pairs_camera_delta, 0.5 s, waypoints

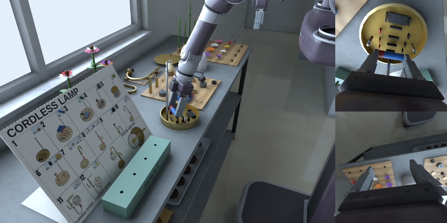R 458 -441 1343, 0 84 55, -42 50 -76, 94. L 30 -12 1053, -25 86 44, 36 50 -79, 64. Base. Camera 1421, 0 -84 -55

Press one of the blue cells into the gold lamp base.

R: position x=+0 y=+0 z=+0 rotation rx=+0.1 ry=+0.0 rz=+0.0 | L: position x=+0 y=+2 z=+4 rotation rx=+3.0 ry=-0.9 rz=+0.5 grip=-4 | base forward=+0 left=+0 turn_left=+0.0
